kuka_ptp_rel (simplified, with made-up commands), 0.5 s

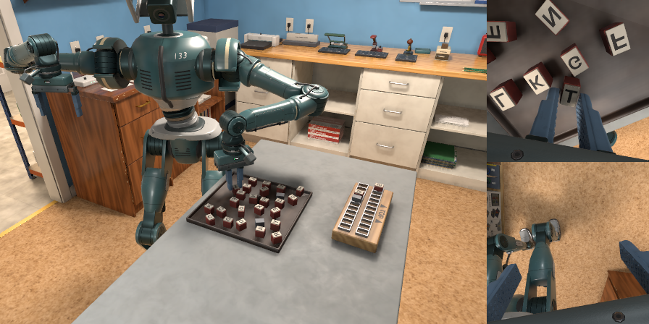R joints 110 85 -84 138 -69 106 -124, 271 -310 1076, 0 0 -100, 0 -100 0, 110. L joints 61 63 -72 121 -105 90 82, 372 262 890, -1 1 -100, 45 -89 -1, 21. Torso joints 402. Base. Camera 1263 375 1488, -86 -8 -50, -9 100 -1

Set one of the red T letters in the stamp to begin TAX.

L: PTP_REL {A1 0.66, A2 0.11, A3 0.53, A4 0.33, A5 0.88, A6 0.85, A7 0.11}
L: GRIP(9.0)
